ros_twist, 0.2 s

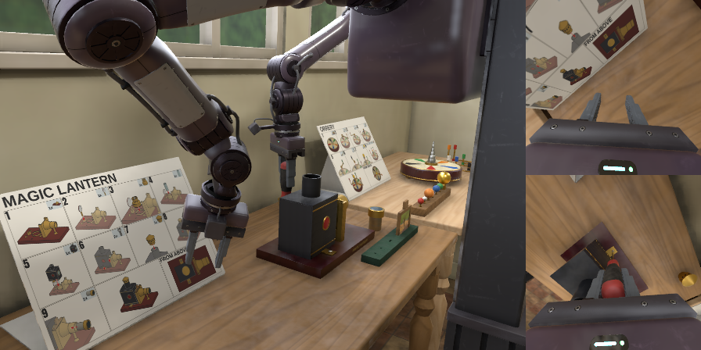R 422 -187 992, -2 -4 -100, 86 -51 1, 29. L 351 200 934, 31 -2 -95, -67 -71 -21, 44. Base. Camera -179 750 1292, 57 -78 -25, -81 -59 2

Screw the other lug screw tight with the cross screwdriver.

right_twist: {linear: {x: -0.002, y: 0.000, z: -0.002}, angular: {x: -0.01, y: 0.00, z: 2.08}}
right_gripper: {position: 0.000}
left_twist: {linear: {x: 0.000, y: 0.000, z: 0.000}, angular: {x: 0.00, y: 0.00, z: 0.00}}
left_gripper: {position: 0.044}
cmd_vel: {linear: {x: 0.000, y: 0.000}, angular: {z: 0.00}}
